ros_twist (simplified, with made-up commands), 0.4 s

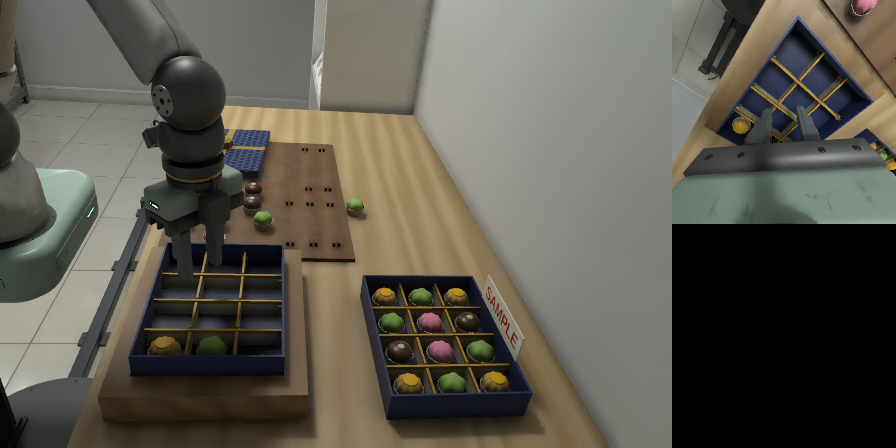R 398 -226 111, 0 0 -100, 70 71 0, 35. Base. Camera 491 -796 528, 12 84 -52, 99 -8 8

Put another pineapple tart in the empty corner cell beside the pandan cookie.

twist: {linear: {x: -0.056, y: 0.223, z: -0.001}, angular: {x: 0.00, y: 0.00, z: 0.00}}
gripper: {position: 0.035}
cmd_vel: {linear: {x: 0.000, y: 0.000}, angular: {z: 0.000}}
